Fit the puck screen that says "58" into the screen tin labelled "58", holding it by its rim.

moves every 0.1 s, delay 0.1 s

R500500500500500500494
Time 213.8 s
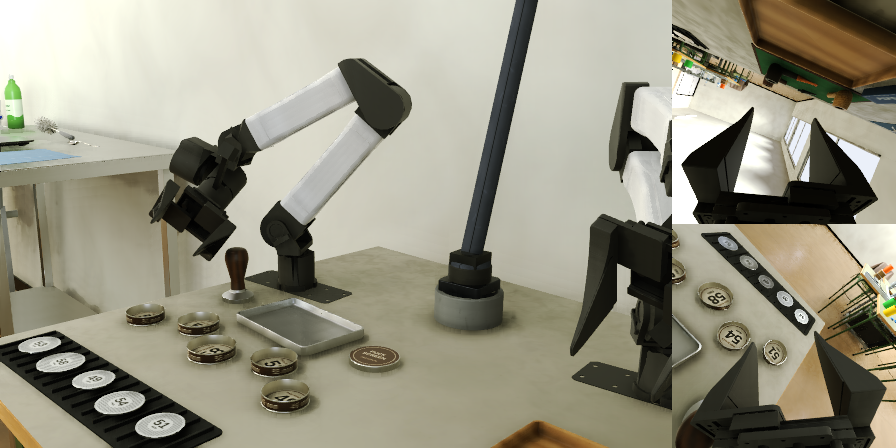C513 R443569499463549421417444505075 L563567391429549450567524429075

R497499495505498501500
R493499487512494502500
R489497477521489506500
R485498467529485509500
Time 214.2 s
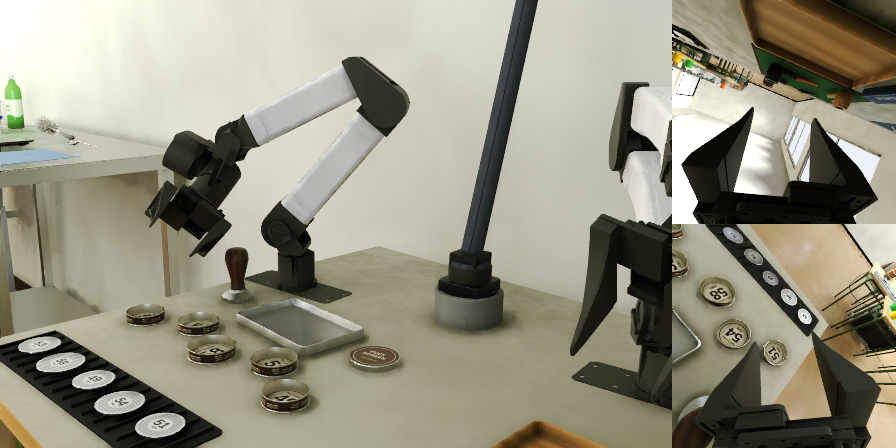C513 R441568495468559426419443490069 L563568391429549450567524429075

R481500462534482512500
R478503459536481514500
R477508459536480516500
R479511459535479518500
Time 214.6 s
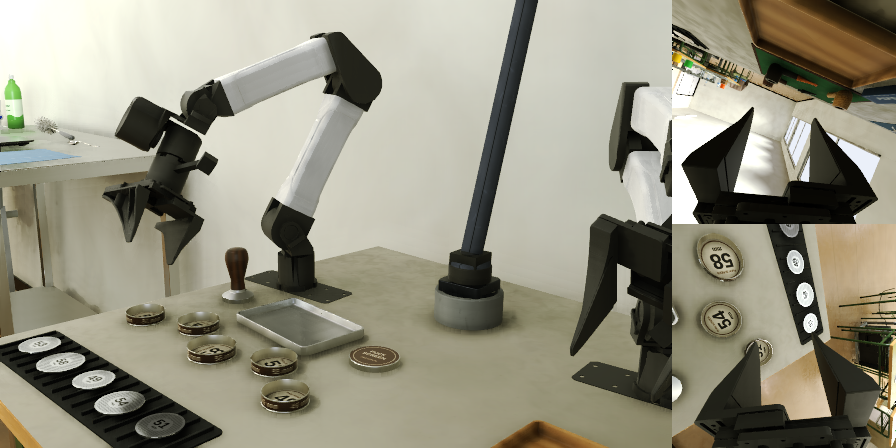C513 R434569481472582451438445444069 L563568391429549450567524430075

R480516460535478519500
R480520462534477521500
R480523464533477523500
R480526466531477524500
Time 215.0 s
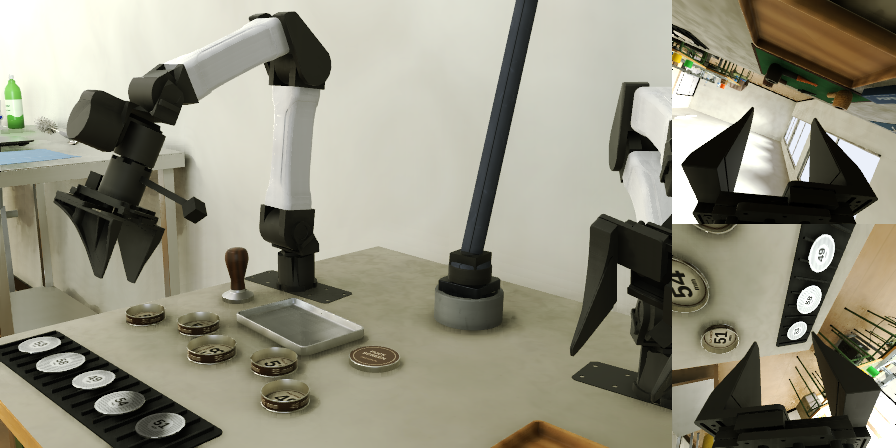C513 R427575469462590477468464412069 L563568391429549450567524429075

R482525469527478523500
R485523475521482520500
R489518482515487515500
R492512487509492511500
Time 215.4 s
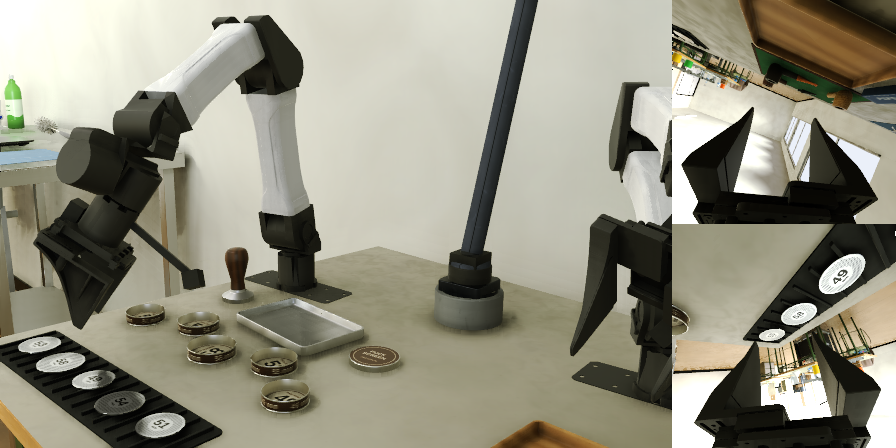C513 R420585460440580496502497400069 L563568391429549450567524430075

R494506491503496507500
R495502493500499504500
hold
hold
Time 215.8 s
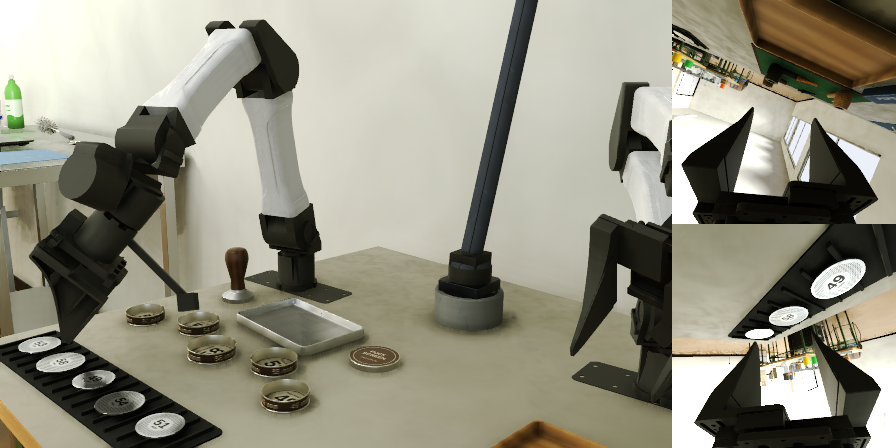C513 R420587459437578498508503400069 L563568391429549450567524429075

hold
R496504492498501501500
R495509493500501500500
R492515492501502500500
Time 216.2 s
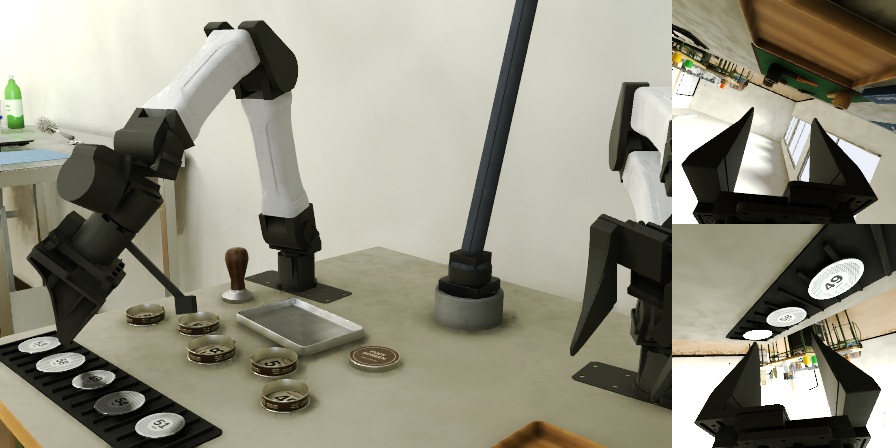C513 R419588459437578498507504400069 L563568391429549450567524429075

R488517492500504501500
R487516494
R489513497499503501500
R491509498
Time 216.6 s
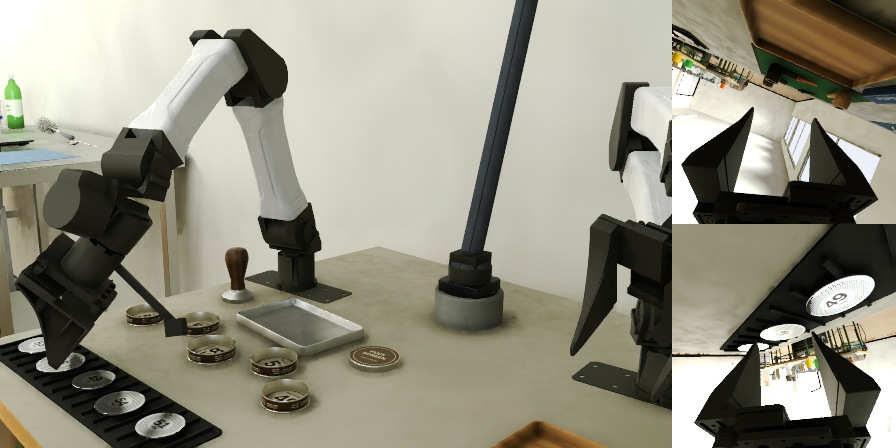C513 R416594457437578501504505400069 L563568391429549450567524429075

R493506498500501501500
hold
hold
R498501499
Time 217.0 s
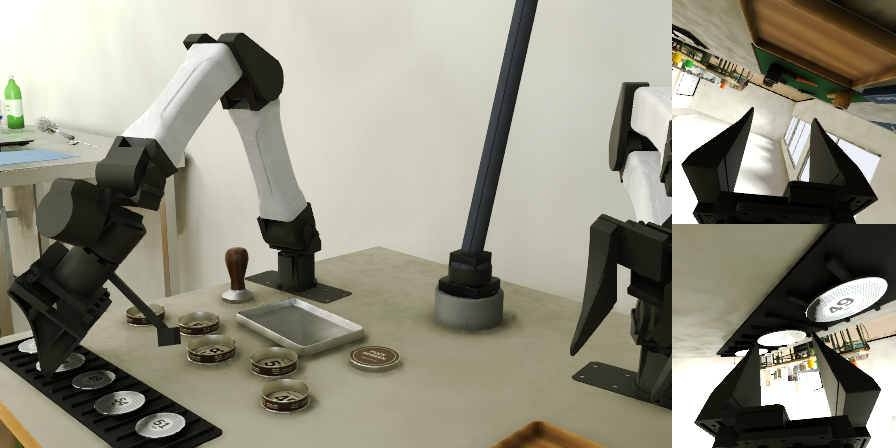C513 R414596456437578502503505400069 L563568391429549450567524429075

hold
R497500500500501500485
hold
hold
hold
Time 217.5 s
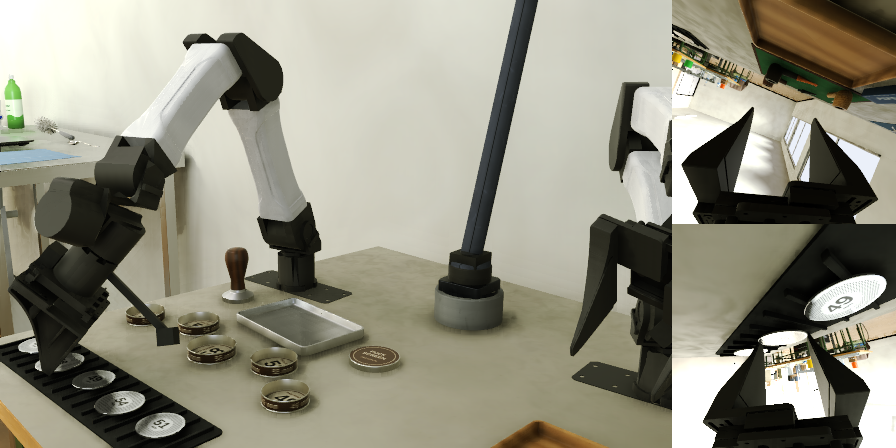C513 R414596456437578502503504400057 L563568391429549450567524429075

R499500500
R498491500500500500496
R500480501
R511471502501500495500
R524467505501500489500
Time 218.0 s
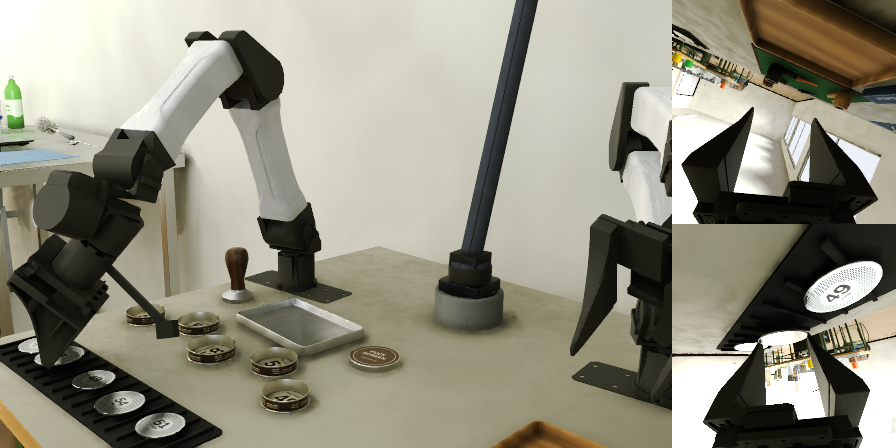C513 R415592456438578502503505400057 L563568391429549450567524429075

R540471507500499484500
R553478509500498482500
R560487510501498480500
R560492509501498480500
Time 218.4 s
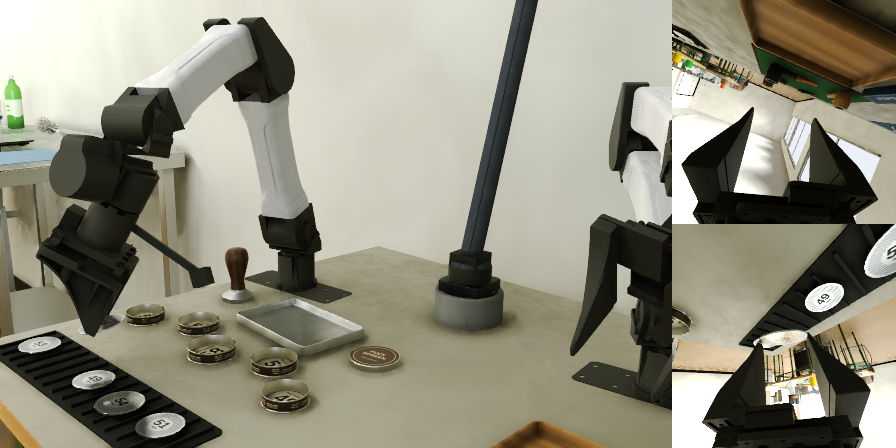C513 R433583460459591503507506400057 L563568391429549450567524429075

R559497510501498480500
R558501511501498481500
R551505511501499483500
R541507510501499486500
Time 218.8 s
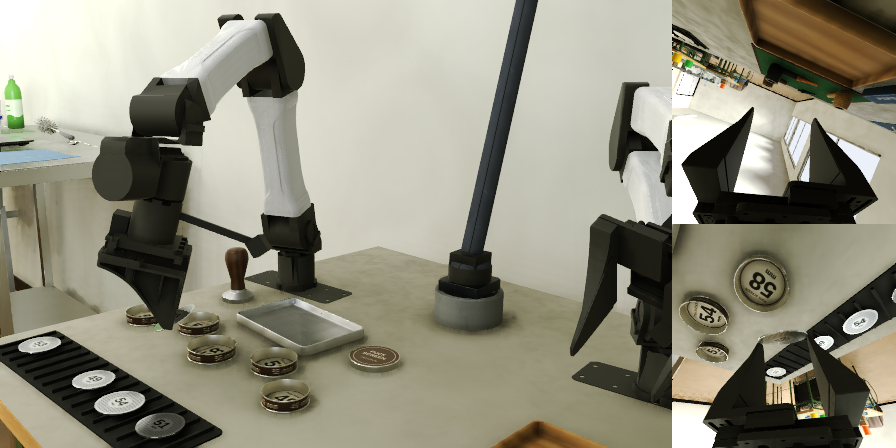C513 R455584464483598504511506401057 L563568391429549450567524429075

R528507507501499490500
R517505505501499494500
R509502503500500497500
hold
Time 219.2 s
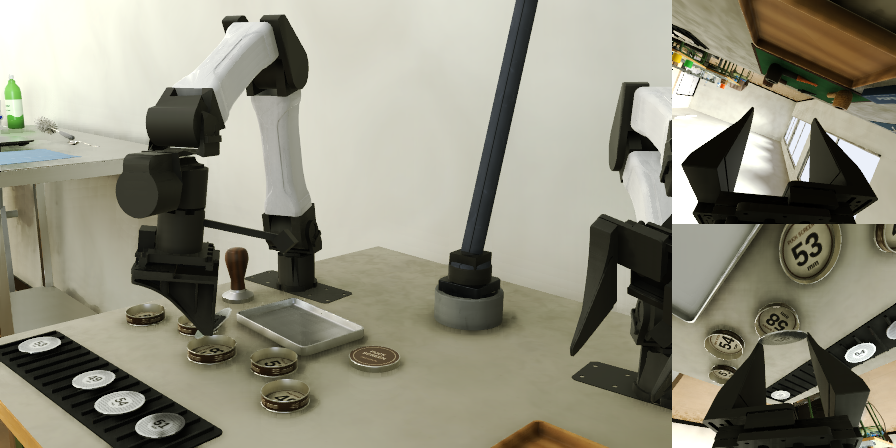C513 R462586466492600505513506401057 L563568392429549450567524429075

hold
hold
R500501502
R498504504500500499500
R498509505501500498500
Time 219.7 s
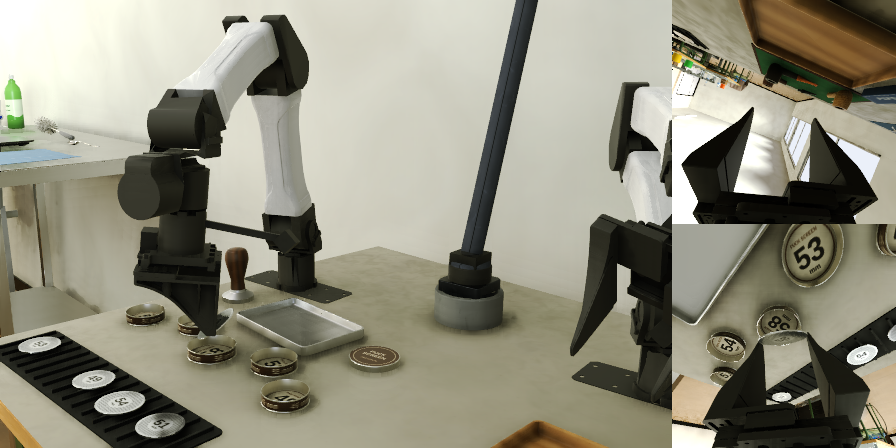C513 R462586466492600505512506401057 L563568391429549450567524429075

R497511504
R497511503501501499500
R498508502501500499500
hold
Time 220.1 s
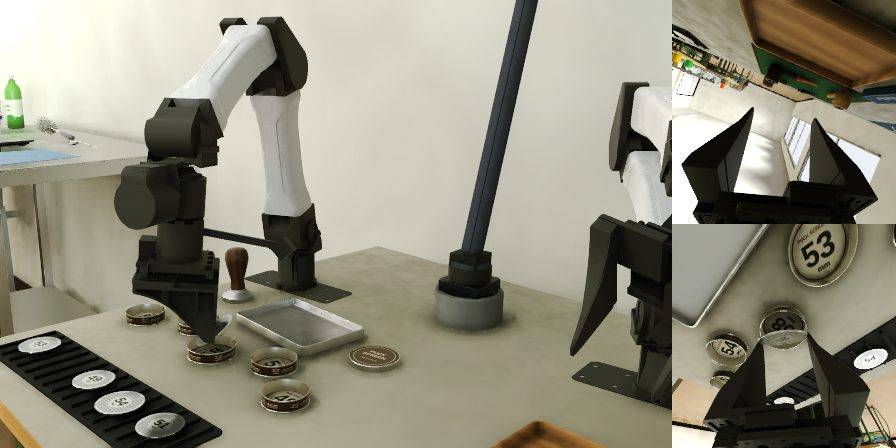C513 R461590468494600506512507401057 L563568391429549450567524429075

hold
hold
R498504499500500499500
R496507497500500498500
R496507497500500498500
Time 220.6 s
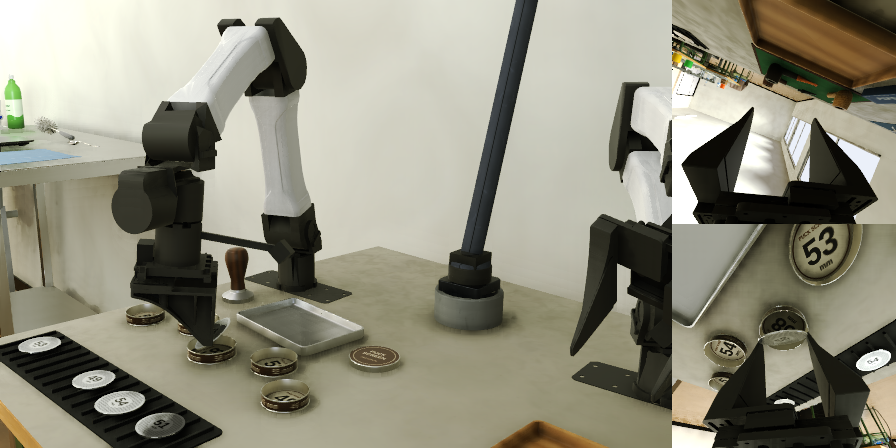C513 R460590468494600506512507401057 L563568391429549450567524429075

R497505497500500498500
hold
hold
hold
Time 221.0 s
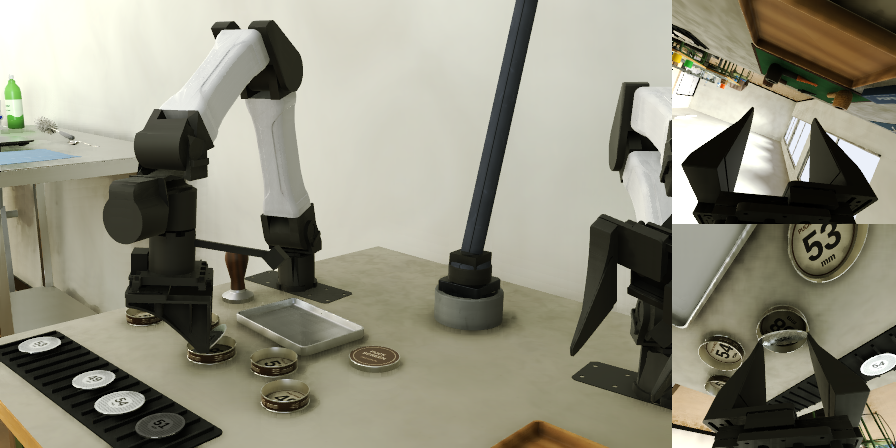C513 R460592467496600507512508401057 L563568391429549450567524429075

R499501498499499500515
hold
hold
hold
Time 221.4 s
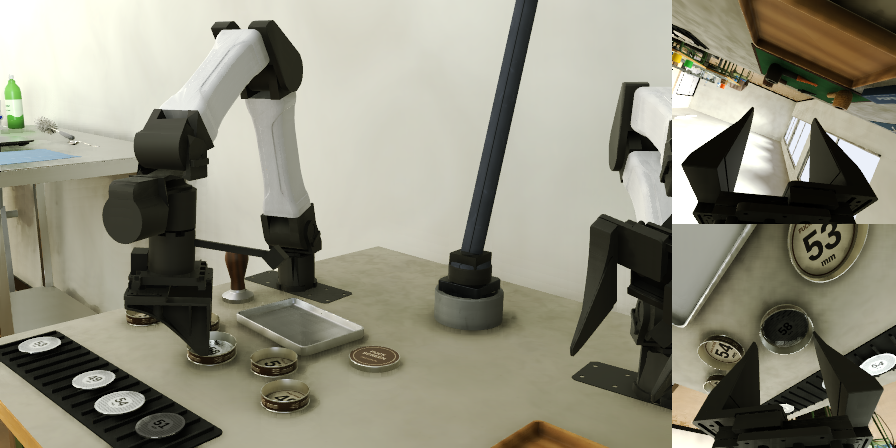C513 R460592467496600507513507401072 L563568391429549450567524429075

R499499498
R499492498
R499483498499500501500
R499474498498500508500
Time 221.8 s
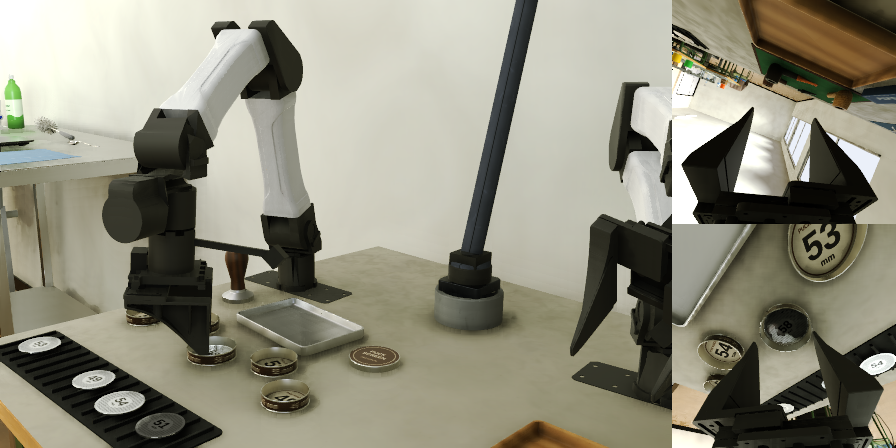C513 R459592467496600507513507401072 L563568391429549450567524429075

R500468499497499516500
R505466499497498521500
R509467500497499522500
R512469500497499522500
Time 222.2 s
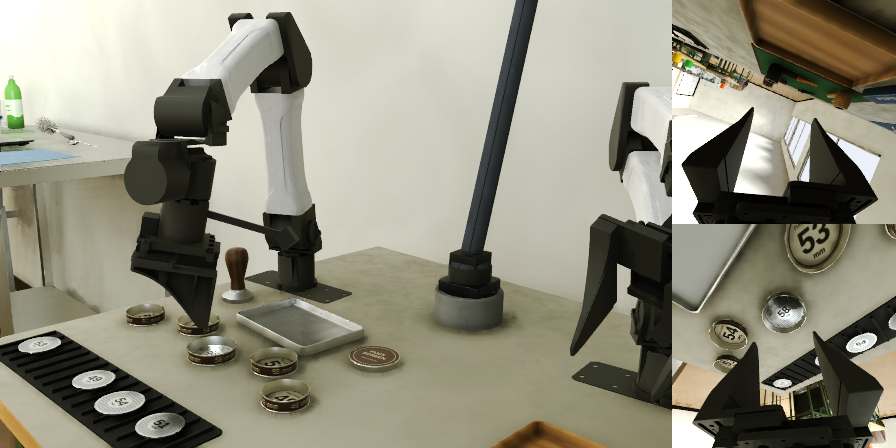C513 R460582467480598504513507401072 L563568392429549450567524429075

R514471500496499522500
R514476500497499519500
R512481500497500515500
R507488500498500509500
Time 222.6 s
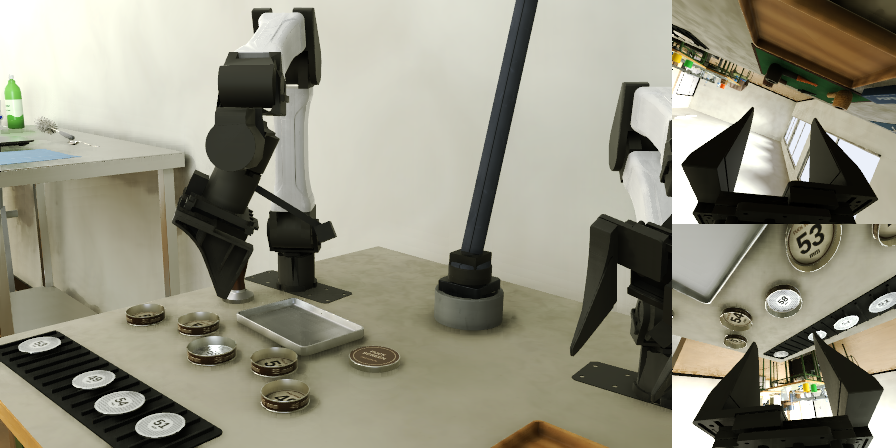C513 R465573468454589501513508401072 L563568391429549450567524429075

R504492501
hold
hold
hold
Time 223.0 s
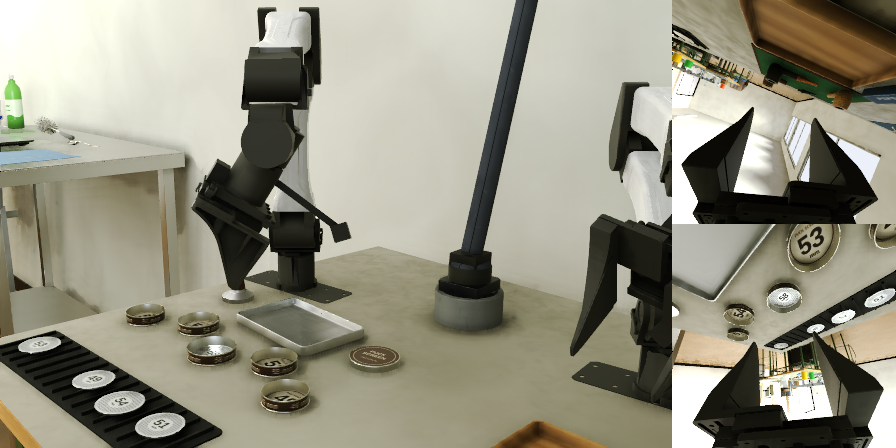C513 R467571469448585501513509401072 L563568391429549450567524429075

hold
hold
hold
hold
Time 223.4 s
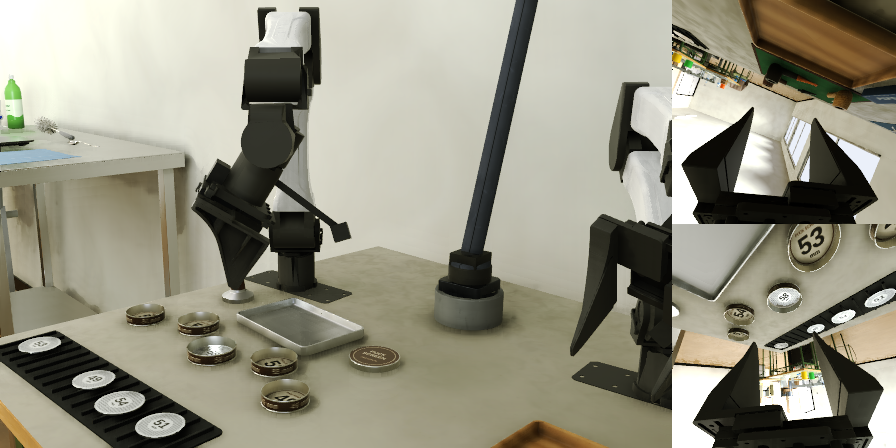C513 R467571468448585501513509401072 L563568391429549450567524429075

hold
hold
hold
hold
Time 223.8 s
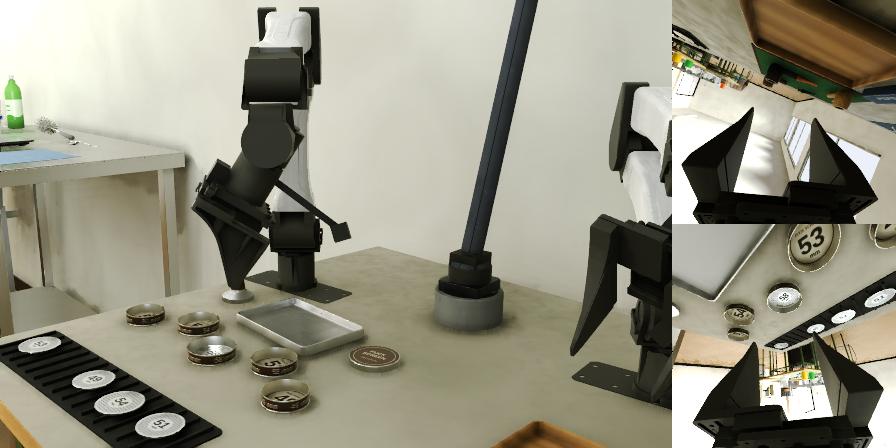C513 R467571468448585501513509401072 L563568391429549450567524429075

done
